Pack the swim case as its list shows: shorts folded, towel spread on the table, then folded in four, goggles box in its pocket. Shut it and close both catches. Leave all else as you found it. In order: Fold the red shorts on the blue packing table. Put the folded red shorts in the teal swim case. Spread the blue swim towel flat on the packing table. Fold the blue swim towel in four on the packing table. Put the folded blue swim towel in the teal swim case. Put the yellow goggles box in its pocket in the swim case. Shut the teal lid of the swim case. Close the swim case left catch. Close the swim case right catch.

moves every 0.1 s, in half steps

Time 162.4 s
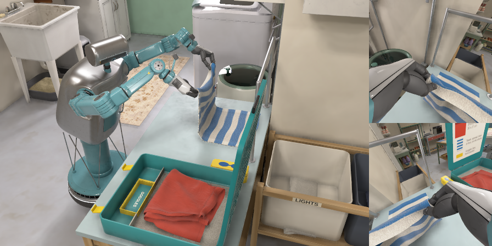C536 R503716610559565548544523413000t516540625i522550626m507550625e405707575 L524716670522567429414479454000t517455622i521445626m504449624e470714753

hold
hold
hold
hold
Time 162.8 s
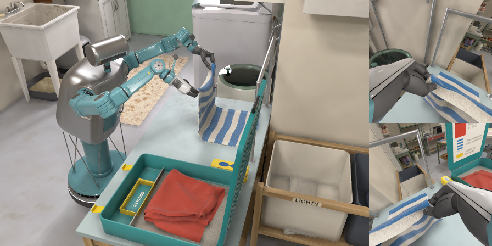C536 R503716610559565548544523413000t516540625i522550626m507550625e405707575 L524716670522567429414479454000t517455622i521445626m504449624e470714753

hold
hold
R492510501501500504500 L492510501501500504500
R484522503504500510500 L484522503503500508500
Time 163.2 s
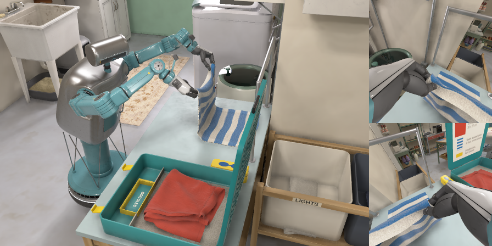C536 R502717610558566548544524413000t516540625i522550626m507550625e405708575 L523717671521567429414477454000t517455622i521445626m504449624e470715753

R478530504504500511500 L478530504504500511500
R474534504504500513500 L474534504504500513500
R471538507505498515500 L470538505505500515500
R467542508507498517500 L469540507507500517500
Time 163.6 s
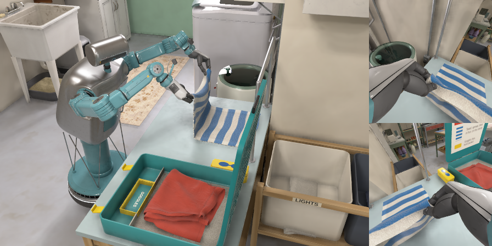C536 R496725611551570551542531415000t516540625i522551626m507550625e403710573 L517725672514571431417471453000t517455622i521445626m504449624e470717755

R465544508507500519500 L465544508507500519500
R463546508505500519500 L461546509507500519500
R459548509506500521500e490508488 L459548511508500521500
R457550509508500523500e488506488 L457550511508500521500
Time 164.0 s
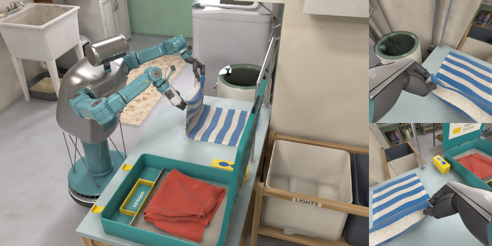C536 R488735613541574554536541416000t516540625i522551626m507550625e401712570 L509735674503576435422462451000t517455622i521445626m504449624e471720756

R455550512508498523500 L455550512508500521500e500510512
R453550512508498523500 L453550512508500523500
R454550514508500523500 L453550512508500523500
R452550514508500521500 L452550514508500523500
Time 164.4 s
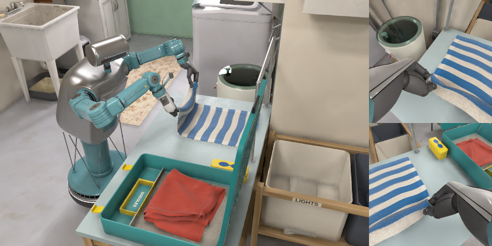C536 R477746616529576558529551419000t516540625i522551626m507550625e399715567 L498746677491579439429453448000t517455622i521444626m504450624e471723759

R452550514506500521500 L452550516508500521500
R452548516506500521500 L452548516508502521500
R452548516508500521500 L452546516508502521500
R450546517508500521500 L450544519508500521500
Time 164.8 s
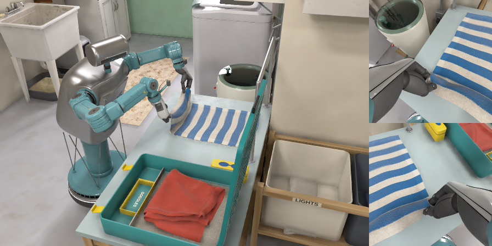C536 R467756620518576562521559422000t516540625i522551626m507550625e398719565 L487756680479580444436445446000t517454622i521444626m504450624e471727761

R452540516507498519500 L452542518507500519500
R454536518505498519500e493508493 L454538518505500519500e496512515
R454534518505500517500e495506497 L454534516505500517500i498526487
R456530516505500515500e493510493 L456530516507500515500
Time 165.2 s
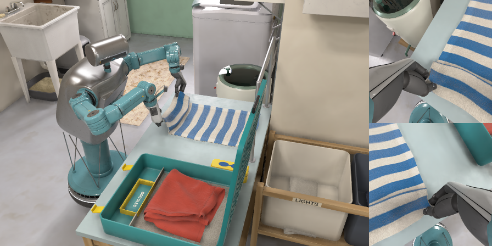C536 R456764624508575565514564424000t516540625i522551626m507549625e396721563 L477764684469579447444440443000t517454622i521444626m504450624e471730764

R460526513505500515500e495510495 L460526513506500513500
R464522512504500513500e495510495 L464520512504500513500
R466516512504500511500e493506495 L466516512504500511500
R471514509504500510500 L471514511504500510500
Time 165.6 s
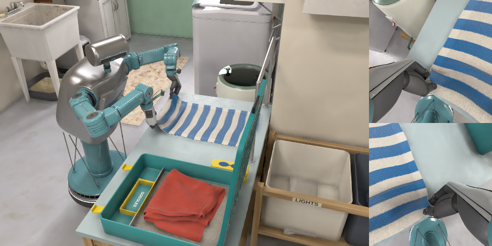C536 R448768626501574568508567426000t516540625i522551626m507549625e395723562 L469768687463578449449437441000t518454622i521444626m504450624e471732766

R485508505m498489494 L485508507
hold
R500500500 L500500500
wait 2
Rt504538480 L498500500i498525488
Rt503530486i497481491m498492495 Lt501480490i498520491m500505497
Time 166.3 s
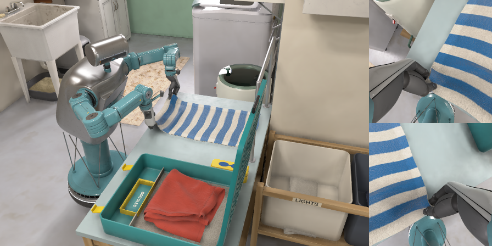C536 R447769627500573568507568427000t516540625i522551626m507549625e394724562 L468769687461577450450437441000t518454622i521444626m504450624e470733766

R498500500t500510496i499500499m498502499 Lt499498498i499506496m500496500
R498500498t500502499i499501499m499503500 L498500502t498507502i500500499m500494502
R498498498t499494499i499510500m499510501 Lt497515502i499494499m500488502
R498498498t500498500i499501499m499504501 L498498502498502500500t497512503i499498500m500492502
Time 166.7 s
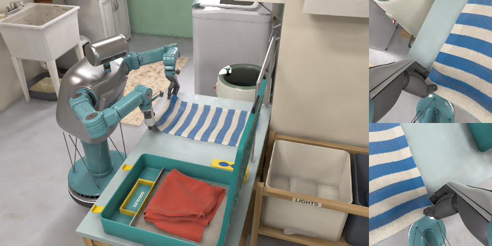C536 R447769627500573568507568427000t515539625i521556626m505554625e394724562 L467769688461577450450437441003t516461623i521442625m504444625e470733767

R495498497t500492499i499506498m499509500 L501498504t498514501i499492499m500491500
R495500495t500497500i500501499m500503500 L501500506t500504500i500498500m500498500
R492500489t500492500i500507500m500507500 L502500514t500506500i500494500m500494500
R489500482t500497500i500503501m500502500 L504500524t501500500i501498501m500498500
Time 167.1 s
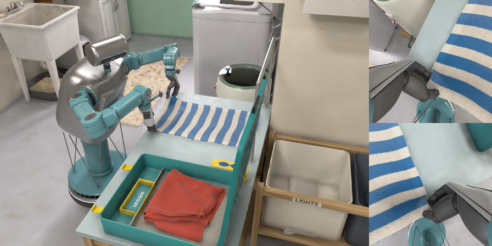C536 R445769625500573568507568427012t515533624i521560625m504561625e392724561 L468769689461577450449436442020t515471624i521437625m504436625e470733769

R483498472t500492500i500507500m500507500 L506498535t500506500i500493500m500493500
R482498465t500498500i500502500m500502500 L507498541t500501500i500498500m500499500
R484496464t500493500i500507500m500507500 L509496539t500506500i500494500m500494500
R488496468500498500500t500498500i500502500m500502500 L509496531502502500500t500501500i500499500m500499500
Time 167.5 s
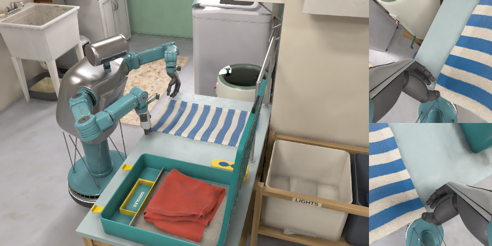C536 R442768619500573568507568427023t515528624i521566625m504566625e385726558 L469768697461577449449436442028t515475625i521432625m504432625e466734776

R495488472495488495500t500493500i500507500m500507500 L511488518503510493500t500506500i500494500m500494500
R502480477488480492500t501493500i500506500m500506500 L514480510502520489500
R509468480486474490500 L517470505504526485500e500476498
R513462483486474490500 L519462503504528485500e497460496
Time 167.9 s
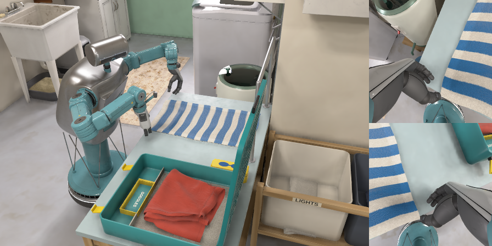C536 R442764613496577563519563425038t515520624i521573625m504573625e383725557 L472764700460580456439441448039t515480625i521426625m504426625e465731777

R518456485488474490500t500499500 L520456501504528485500e495452495
R520454486488474490500 L522454500504528485500e495458495
R521460490486474490500 L526460498504526485500e499472492
R523470494486474490500 L526468498504526485500
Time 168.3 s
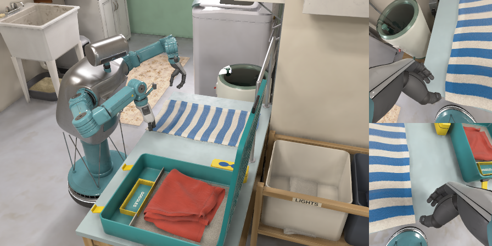C536 R446755610490583554538553425040t515519624i521574625m504574625e385720559 L477755701461586466423450460040t515480625i521426625m504426625e465723776

R524478498486474490500 L526478496504526485500
R524482500488474488500 L525484494504528485500
R527484501488472488500 L527486489503528483500
R531486501488472490500e514486510 L528486487503528483500
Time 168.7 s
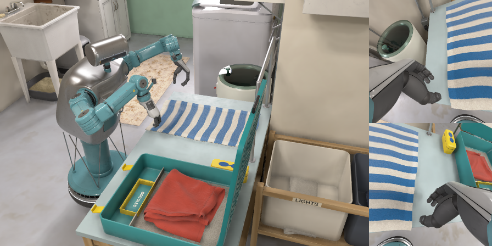C536 R451751609487589544557543429040t515519624i521574625m504574625e389718561 L482751700465591476412460476040t515480625i521426625m504426625e466722774

R533488500486474490500 L530488485502528486500
R535488500486474488500 L529488483502528486500
R536490500486474488500 L529488479503528483500
R538490499488474490500 L530488476503528483500
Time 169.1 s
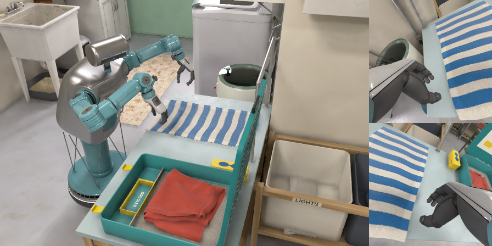C536 R458749609487594532573531438040t515519624i521574625m504574625e393716563 L489749696472595485405471494040t515480625i521426625m504426625e467721770

R540490499488474490500 L532490474504526485500
R543492501486472488500 L534492472504526485500e505490481
R545492500486472488500 L533494470503528483500
R547492502488474488500 L535492468503528483500
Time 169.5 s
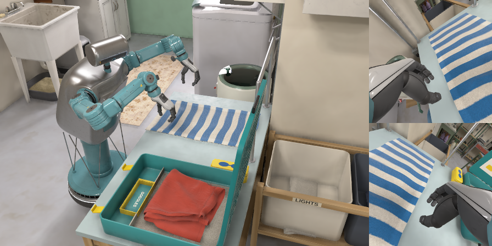C536 R467747608489597520586520452040t515519624i521574625m504574625e397716566 L496747691480598492403481513040t515480625i521426625m504426625e468720766

R549494502488474488500 L537494465502528486500
R551496501486474488500 L536494463502528486500
R553496503486474490500 L536496461503528483500
R555496503488474490500 L538498459503528483500
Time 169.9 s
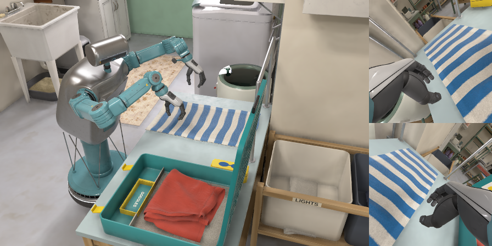C536 R478746608494599509594509468040t515519624i521574625m504574625e402716569 L504746683490599498406492533040t515480625i521426625m504426625e470720760

R557498502488472488500e525502518 L541500456503528483500
R555498503488474488500e521500517 L540498459502526486500
R535500502493484493500 L524498474500516490500
R513500502
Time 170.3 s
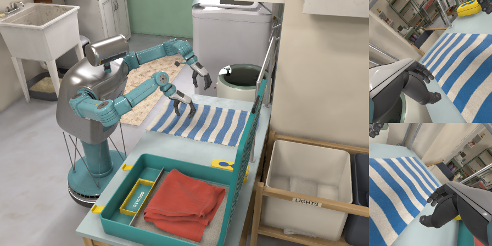C536 R489746609499600500599501484040t515519624i521574625m504574625e407717572 L512746676500600500413499549040t515480625i521426625m504426625e472721754

R500500502500500498500
R500500500
hold
B504500500
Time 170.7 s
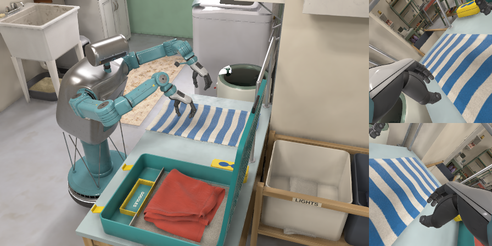C536 R489746609500600500599500484040t515519624i521574625m504574625e407717572 L512746676500600500413500549040t515480625i521426625m504426625e472721754

B514500500
B528499500
B541499500
B551499499
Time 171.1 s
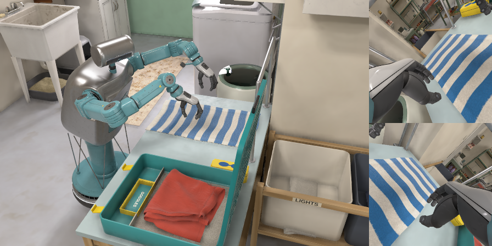C536 R499746605500600500599500484040t515519624i521574625m504574625e417717568 L522746672500600500413500549040t515480625i521426625m504426625e482721751

B557499499
B558499500
B555499500
B548499500
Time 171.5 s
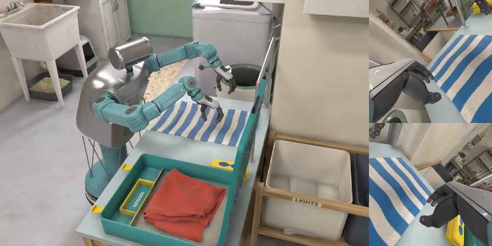C536 R523746596500600500599500484040t515519624i521574625m504574625e440717559 L547746663500600500413500549040t515480625i521426625m504426625e506721742

B537499500
B523500500
hold
R496496503 L496498503500500500500
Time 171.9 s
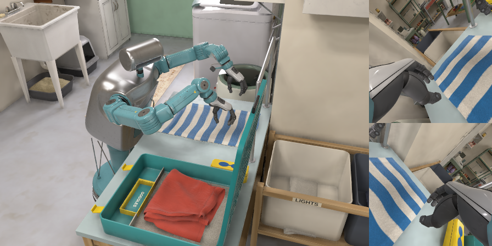C536 R534746592500600500599500484040t515519624i521574625m504574625e451717556 L558746659500600500413500549040t515480625i521426625m504426625e517721738

L498498500
hold
hold
hold
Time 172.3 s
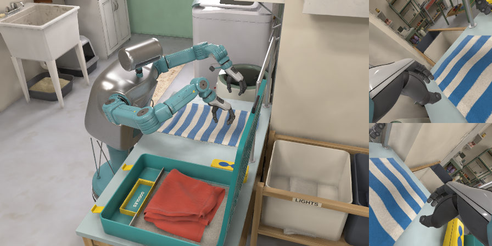C536 R533746592500600500599500484040t515519624i521574625m504574625e451717556 L557746659500600500413500549040t515480625i521426625m504426625e516721738

hold
R513508496 L513508496
R527516493 L527516491
R539524491 L538524487
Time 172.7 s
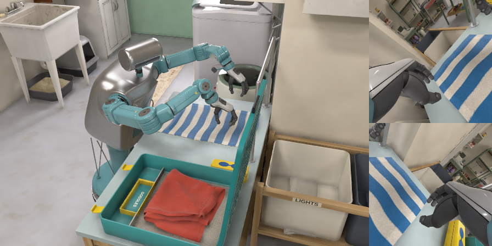C536 R537748591500600500599500484040t515519624i521574625m504574625e452718557 L560748658500600500413500549040t515480625i521426625m504426625e517722736

R545526490 L544526484
R551528487 L548528482
R555530487 L552532481
R555532487 L555532480
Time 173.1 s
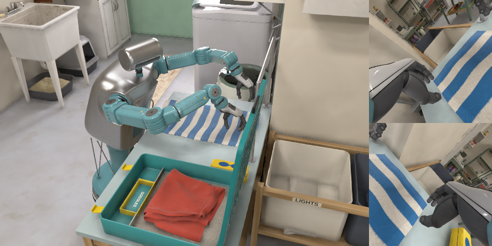C536 R548754589500600500599500484040t515519624i521574625m504574625e458721561 L571754654499600500413499549040t515480625i521426625m504426625e518725730

R555532487 L553532481
R553530487 L550528481
R549526488 L546526484
R541522491 L540522487
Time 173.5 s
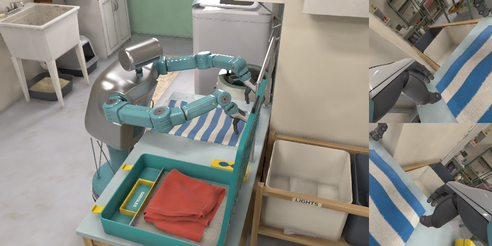C536 R559760586500600500599500484040t515519624i521574625m504574625e465725569 L581760650499600500413499549040t515480625i521426625m504426625e519728721

R531518493 L532518488
R518510497 L519510493
L506504497
R500500500
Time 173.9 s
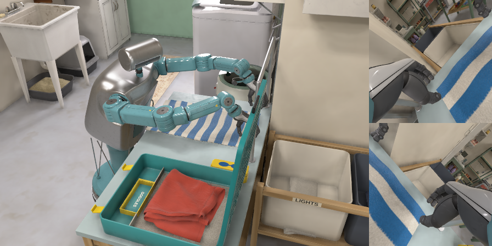C536 R562762585500600500599500484040t515519624i521574625m504574625e468726573 L584762649500600500413500549040t515480625i521426625m504426625e518729716

hold
hold
R504508499500500502500t500501500 L502510498t500498500i500501500m500501500
R506518499t500509499i500494499m500497499 L506518497500498502500t501491498i500505499m500503499
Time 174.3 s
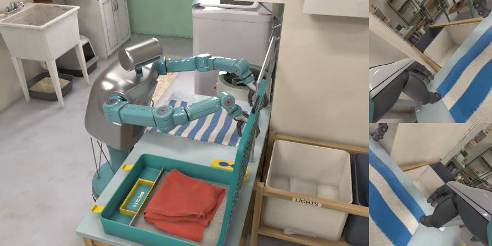C536 R562763585499600500599501484039t515520624i521574625m504574625e468727573 L585763649500600500413500549039t515480624i521426625m504426625e518729716

R508528499501500504500t500502500i500498500m500498500 L507528495t500497500i500502500m500503500
R510532496501500504500t500507499i500496499m500497499 L507530493501500504500t501495499i500503499
R510534498501500504500t501516496i500490498m501494499e511508516 L507534493503500504500t501489498i500507499m500504499
R510534496499500504500t500501500i500499500m501500500 L507534493503500504500t500499500i500501500m500501500
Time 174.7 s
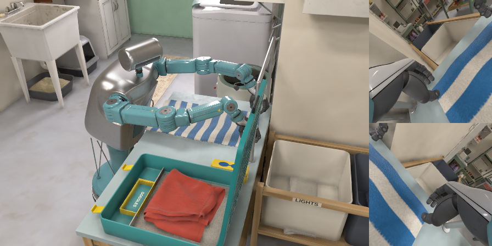C536 R564770585496600501599504484021t516532622i521566624m504569624e470729576 L586770648497600502412497548025t516470623i521432624m504430625e518732712

R508528499t500508499i500495500m500497500 L507528493t500494499i500505500m500503499
R506524499500500502500t499490502i500505501m500502501 L505522495500500502500t499507502i500497501m500499501
Ri500504501 L504514497
R502504500
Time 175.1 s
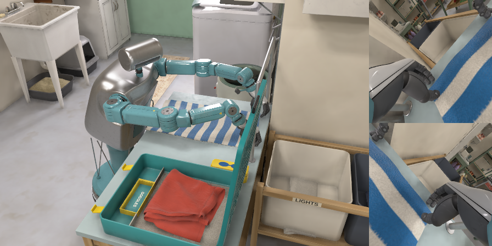C536 R565774584495600501599505484030t515525624i521569625m504570625e472731578 L587774647496600502413495548030t515475624i521431625m504430625e518734709

Lt500503500
hold
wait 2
R500504500 L500504500
R500506500 L500506500
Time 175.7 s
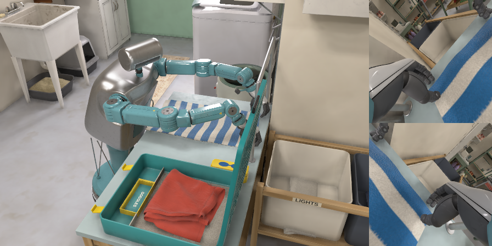C536 R565774584495600501599505484032t515523624i521570625m504571625e472731578 L587774647496600502413495548032t515476624i521430625m504430626e518734709

R500508500 L500508500
R498506500t500501500i500499500 L498506502t500498500i500501500m500501500
R496504501t501507499i500495499m500498500 L496506503t501491499i500505499m500503499
R496502501t500501500i500498500 L496508503t500496500i500505500m500505500
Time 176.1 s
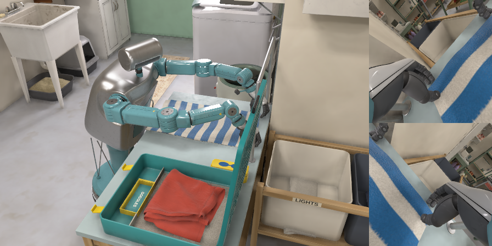C536 R565775584495600500599505484030t515525624i521569625m504570625e472732578 L587775647496600502412496548029t515474624i521431625m504430625e518735710

R496504501t500503500i500496500m500495500 L496508503t500493499i500505499m500503499
R496504501t500502501i500497500m500495500 L496508503t502480494i500512497m500507498
R496506501i500495500m500495500 L496508503t504468487i499520492m501511495
R496506501t500502501i500495500m500495500 L496508503t504469487i499519493m501511496
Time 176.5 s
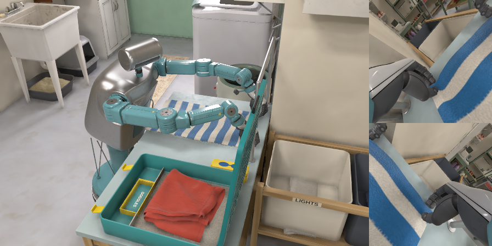C536 R564775585495600500599505484021t515529624i521565625m504565625e471732576 L586775647496600502413496548005t517460621i521441623m504438623e518735712

R496508499t500503500i500496500m500495500 Li499515494m500508498
R494508499t500503500i500495500m500495500 L496508503i499516494m500505499
R494508501t500503500i500495500m500495500 L496508503t502478489i499517493m500505499
R496508499t500503501i500494500m500495500 L497510505t503477489i500519493m500506498
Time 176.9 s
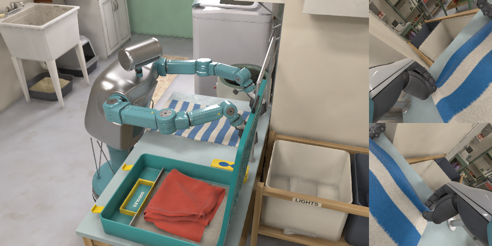C536 R563775585495600501599505484012t515533624i521561626m504560626e470732574 L585775648496600501413496548000t516458621i519441623m504444622e518736713

R496508499i500493500m500495500 L497510505
R496510499t500503500i500492499m500494499 L497510505t503477488i501520492m500506498
R498510498t500505500i500491499m500494499 Lt502476488i498521492m501507498
Rt500505500i500496499m500493499
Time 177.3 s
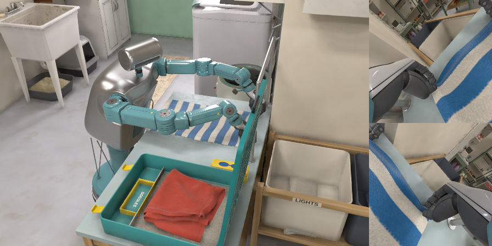C536 R562775585496600501599504484006t515535625i522557627m504555626e469732574 L584775648496600501412496548000t518457621i522441624m504445622e519736714

Rt500500499 Lt502476488
R500512498t500500499m500494499 Lt504475488i503522491m500506498
R500510498t500505499i499493498m500498499 Lt504475487m500507497
Rt502519494i498485494m500495497 Li503523490
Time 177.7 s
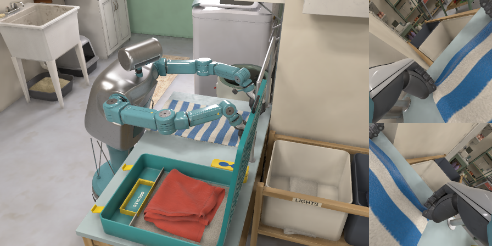C536 R562774585496600501599504484004t515535624i522557627m504551626e469732574 L584775648496600501413496548000t515457621i516441625m504446623e519736714

Rt503531488i498477490m501492495 Lt504474487
Rt504536481i497473486m501488493 Li502524490
Rt504535482 Lm501507497
hold
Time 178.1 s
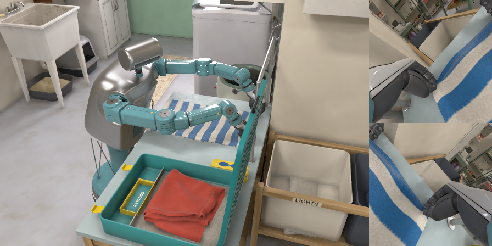C536 R562774585496600501599504484000t517539624i522555626m508551625e469732573 L584775648496600501413496548000t517456621i521441625m504448622e519736714

Rt503534482i497474487m497488493 Lt502474486i498525489m501507497
hold
R502506500 L502506500m500507497
R504500497500500502500t504534482 L502500500503500504500
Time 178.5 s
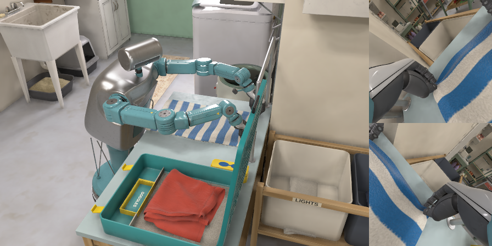C536 R562774585495600501599505484000t516539624i522555626m502549624e469732574 L584775648496600502412496548000t518456622i523441626m505448623e519736714

R506494497 L504494497
R508488497i497473487 L506486497502500502500t502473485
R510482496 L508480497500500498500
R509478494499498496500 L508478497499500496500m501508496
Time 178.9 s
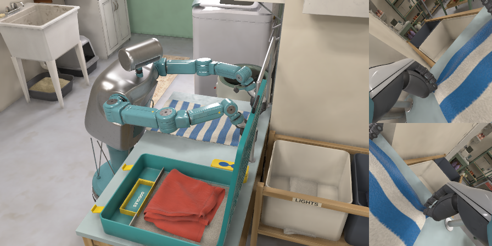C536 R563772584495600501599505484000t515539624i522554626m502549624e471731576 L585772648495600503413495548000t518457622i523442626m504448623e518734711

R510480496499498494500t505535482m503490495 L510482498497500496500
R511484494499500494500 L511484496497500496500
R511488496 L513486496497500496500
R510490496499500496500m503490494 L512488498499500496500
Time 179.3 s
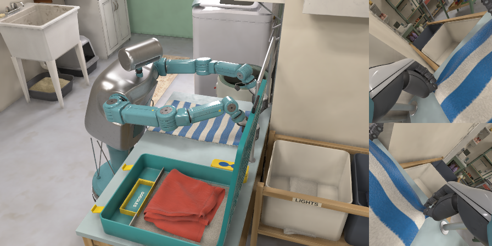C536 R566768583498600500599502485000t515539624i522554626m502549625e471729577 L588768647498600501412498548000t518457622i523442626m505448623e517732709

R506494499i497473486 L506494499
L502498500500500498500
Rm502489494
hold
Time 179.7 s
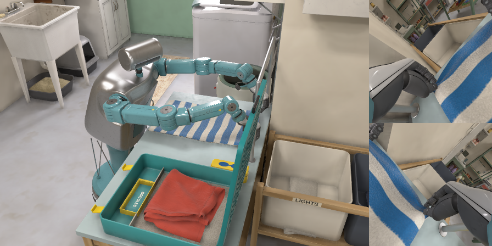C536 R566767583500600500599500485000t515539624i522554626m504549625e471729578 L589767647500600501412499548000t518457622i523442626m505448623e517732709

hold
hold
hold
R494488501 L496488503
R489474504 L490474504498500498500
